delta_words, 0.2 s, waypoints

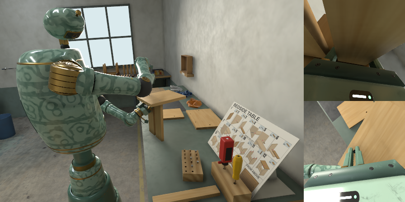R -41 304 1118, 12 91 40, 96 0 -29, 8. L -12 374 1111, 77 -48 43, -48 0 87, 76. Base. Camera 1443, -2 32 95, 100 7 0

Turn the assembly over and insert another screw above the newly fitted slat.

R right 1 tipaway 0 close 8 L up 1 tipaway 0 close 10 B500500500
